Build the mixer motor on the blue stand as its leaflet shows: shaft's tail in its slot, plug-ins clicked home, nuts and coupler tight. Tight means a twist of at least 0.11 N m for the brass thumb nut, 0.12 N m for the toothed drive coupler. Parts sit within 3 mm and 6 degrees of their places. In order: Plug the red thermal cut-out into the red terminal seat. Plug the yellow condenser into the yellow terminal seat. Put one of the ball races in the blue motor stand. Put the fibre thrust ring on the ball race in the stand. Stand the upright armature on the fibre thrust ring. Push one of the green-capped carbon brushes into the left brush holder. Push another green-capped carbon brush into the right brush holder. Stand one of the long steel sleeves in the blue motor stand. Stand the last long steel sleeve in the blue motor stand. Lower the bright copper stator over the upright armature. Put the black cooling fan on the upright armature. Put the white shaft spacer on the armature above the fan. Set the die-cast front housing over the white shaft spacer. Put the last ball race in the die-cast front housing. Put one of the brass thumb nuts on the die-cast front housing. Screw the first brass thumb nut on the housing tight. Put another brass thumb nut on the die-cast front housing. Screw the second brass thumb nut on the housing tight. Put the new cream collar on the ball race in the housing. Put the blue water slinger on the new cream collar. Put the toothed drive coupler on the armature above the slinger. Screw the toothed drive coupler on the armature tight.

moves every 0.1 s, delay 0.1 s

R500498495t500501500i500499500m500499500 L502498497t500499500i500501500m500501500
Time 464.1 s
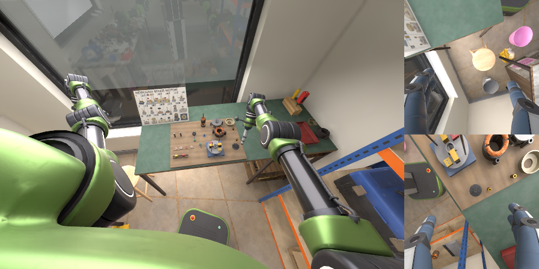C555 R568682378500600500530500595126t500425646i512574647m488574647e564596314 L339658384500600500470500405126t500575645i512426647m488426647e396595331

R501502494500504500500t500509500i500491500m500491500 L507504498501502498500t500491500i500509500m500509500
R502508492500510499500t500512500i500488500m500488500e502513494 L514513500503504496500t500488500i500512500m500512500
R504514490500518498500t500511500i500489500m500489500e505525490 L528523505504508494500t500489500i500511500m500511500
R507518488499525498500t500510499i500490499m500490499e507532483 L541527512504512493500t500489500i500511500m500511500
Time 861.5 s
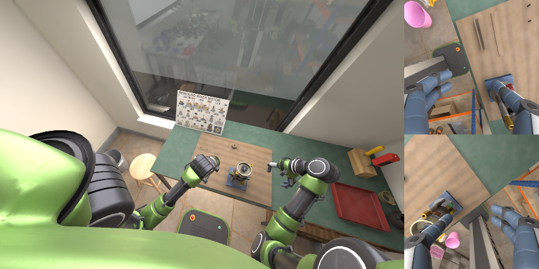C555 R592670303502600497562496422069t500457646i512542646m488543647e556657232 L508682312498600497565503576070t500544644i512457645m488457645e434656250

hold
hold
hold
hold
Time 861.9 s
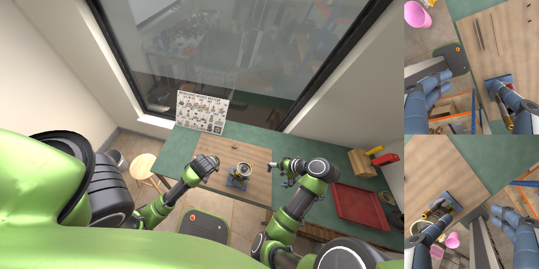C555 R592670303502600497562496422069t500457646i512542646m488543647e556657232 L508682312498600497565503576070t500544644i512457645m488457645e434656250

done
